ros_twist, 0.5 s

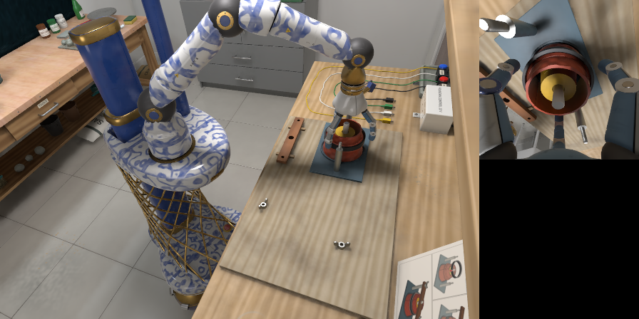R 502 338 940, 0 1 -100, 77 -63 0, 132, tips 0 -74 146, 64 37 147, -64 37 146. Base. Camera 814 -357 1572, -54 46 -70, 73 68 -12

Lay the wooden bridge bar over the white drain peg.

twist: {linear: {x: -0.075, y: -0.029, z: 0.118}, angular: {x: -0.01, y: 0.00, z: 0.60}}
gripper: {position: 0.116}
thumb: {thumb_x: 0.000, thumb_y: 0.017, thumb_z: 0.001}
index: {index_x: -0.017, index_y: -0.011, index_z: 0.001}
middle: {middle_x: 0.015, middle_y: -0.009, middle_z: 0.001}
cmd_vel: {linear: {x: 0.000, y: 0.000}, angular: {z: 0.000}}
